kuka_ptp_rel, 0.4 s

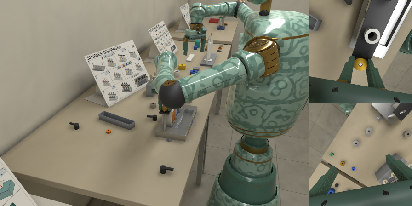R joints 120 74 -109 127 -117 109 -124, 363 -327 275, 1 1 -100, 64 77 1, 110. L joints 74 36 -81 114 111 -115 -150, 403 127 149, 0 0 -100, -99 -10 0, 27. Torso joints 378. Base. Camera 124 1206 730, 26 -86 -45, -96 -29 0

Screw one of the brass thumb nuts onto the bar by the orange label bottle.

R: PTP_REL {A1 -0.01, A2 -0.07, A3 0.01, A4 -0.01, A5 0.01, A6 0.00, A7 0.05}
L: PTP_REL {A1 4.32, A2 0.46, A3 -5.13, A4 0.00, A5 -0.60, A6 5.37, A7 40.01}
L: GRIP(42.2)
